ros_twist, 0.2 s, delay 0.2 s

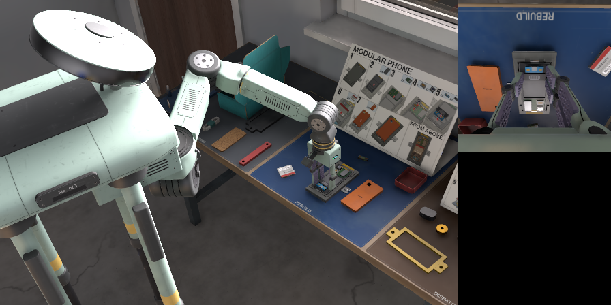R 675 21 38, 0 0 -100, -27 96 0, 41. Base. Camera -11 -1054 1315, 26 70 -66, 89 -45 -13

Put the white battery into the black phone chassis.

twist: {linear: {x: 0.000, y: 0.001, z: 0.025}, angular: {x: 0.00, y: 0.00, z: 0.00}}
gripper: {position: 0.055}
cmd_vel: {linear: {x: 0.000, y: 0.000}, angular: {z: 0.00}}
